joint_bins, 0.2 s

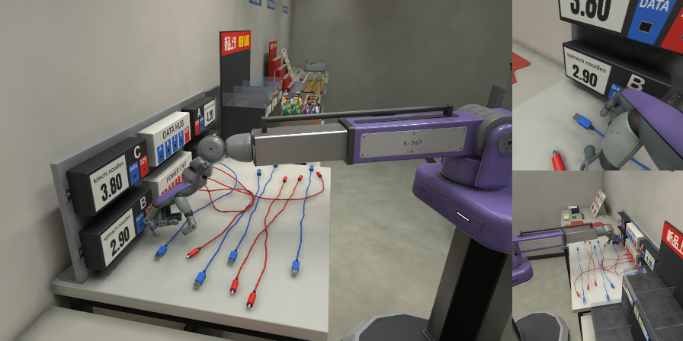R joints 9 86 204 26 -53 2, 839 -18 884, 1 46 -89, 98 -18 -9, 32, tips 16 12 110, 15 82 111, 7 36 86, -8 31 78, -19 32 70. Torso joints 618. Base. Camera 790 711 1354, -19 -90 -39, -98 20 2

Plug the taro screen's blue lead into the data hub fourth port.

129 127 132 133 127 118 53 129 133 126 129 123 127 128 128 128 128 128 128 128 128 128 128 128 128 128
